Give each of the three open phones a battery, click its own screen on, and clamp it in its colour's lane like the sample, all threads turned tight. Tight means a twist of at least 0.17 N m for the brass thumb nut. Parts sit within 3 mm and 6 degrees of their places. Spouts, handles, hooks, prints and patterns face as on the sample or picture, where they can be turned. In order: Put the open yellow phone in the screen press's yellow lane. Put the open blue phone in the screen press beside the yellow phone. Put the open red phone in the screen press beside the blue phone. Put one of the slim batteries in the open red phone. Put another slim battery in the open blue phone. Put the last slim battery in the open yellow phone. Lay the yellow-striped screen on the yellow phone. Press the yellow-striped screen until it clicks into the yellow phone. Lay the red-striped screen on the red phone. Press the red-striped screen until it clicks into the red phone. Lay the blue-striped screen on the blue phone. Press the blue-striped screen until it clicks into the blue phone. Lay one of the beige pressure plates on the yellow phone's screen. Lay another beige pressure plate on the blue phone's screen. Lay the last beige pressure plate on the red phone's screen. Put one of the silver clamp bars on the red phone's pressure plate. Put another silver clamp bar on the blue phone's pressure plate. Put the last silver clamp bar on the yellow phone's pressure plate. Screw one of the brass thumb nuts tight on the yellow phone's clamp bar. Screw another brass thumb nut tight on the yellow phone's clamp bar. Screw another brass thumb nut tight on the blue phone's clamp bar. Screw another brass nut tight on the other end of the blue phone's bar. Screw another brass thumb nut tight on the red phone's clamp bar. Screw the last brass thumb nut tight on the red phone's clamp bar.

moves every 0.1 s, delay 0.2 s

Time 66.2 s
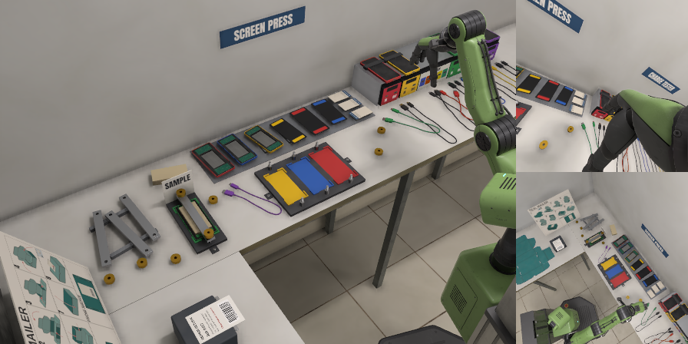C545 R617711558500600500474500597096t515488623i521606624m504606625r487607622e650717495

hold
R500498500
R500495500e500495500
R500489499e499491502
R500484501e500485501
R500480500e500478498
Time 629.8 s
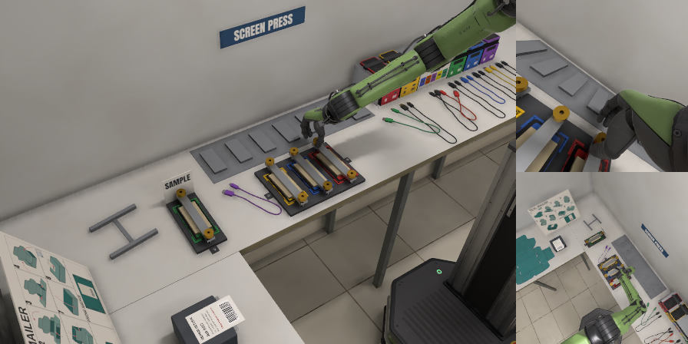C545 R540773558499600500447499585039t514517625i524571625m507571626r490540566e620695558

R521499520503500501500t499502499
R527499503501500500500t496500500
R524500486499500499500
R510500476497500498500t497495501
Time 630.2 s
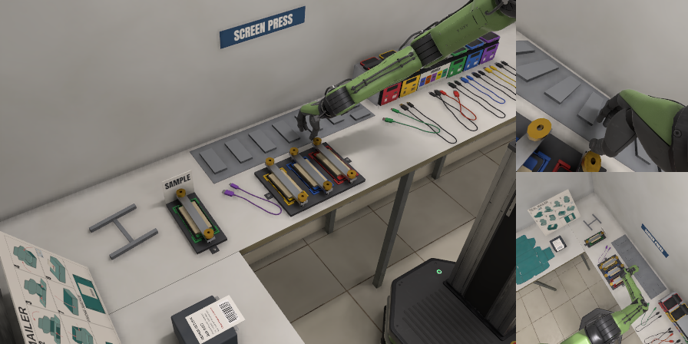C545 R540773568497600504448495585032t519525624i524571625m507571626r490540566e620693562

R495500474497499499500t499495501
R481501482t500497500
R475501495
R478500510501500501500t502502500
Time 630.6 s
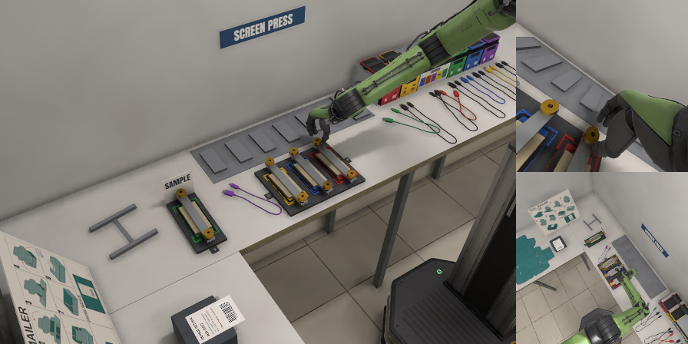C545 R546773560499600501447499585035t512521624i524571625m507571626r490540566e623694561

R486499522503500501500t502504500
R504499526503500501500t501504500
R521499521503501501500t500504499
R528499505501501500500
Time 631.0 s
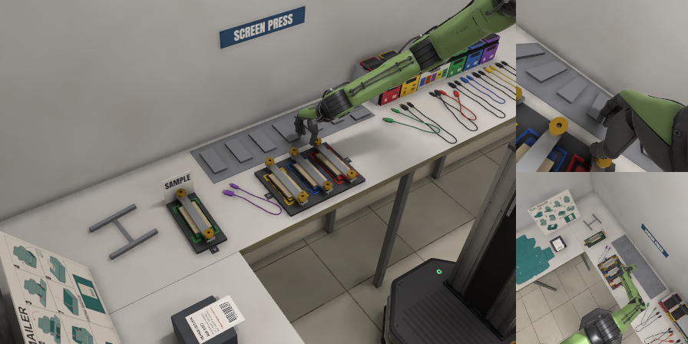C545 R537773561498600501447498585038t515519625i524571625m507571626r490540566e617694558

R525500487498500499500t497499500
R511500477497499499500t498496501
R497500474497498499500t499494501
R488498478498493499500
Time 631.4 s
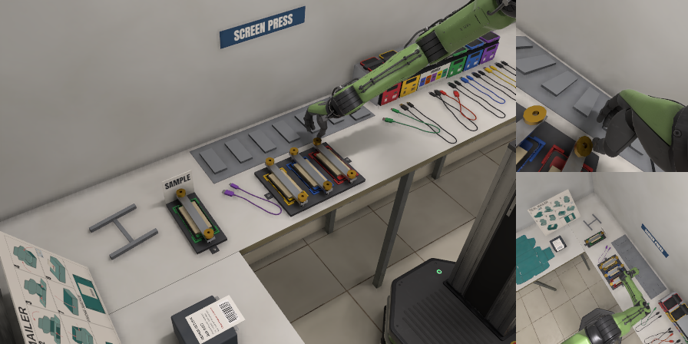C545 R546773565498600503448496585029t515527623i524571625m507571626r490540566e623692564

R487496484499488500500t503498500
R491492492501486501500t502500500
R498489498502485501500t501501500
R507493502502486501500
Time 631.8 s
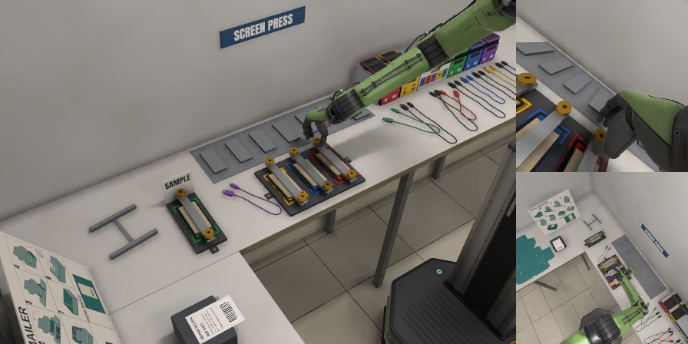C545 R543772556499600500439499580035t514521624i524571625m507571626r490540566e623694561

R512498503501487500500
R509502502501487500500
R503505501500486500500
R500510500500486500500
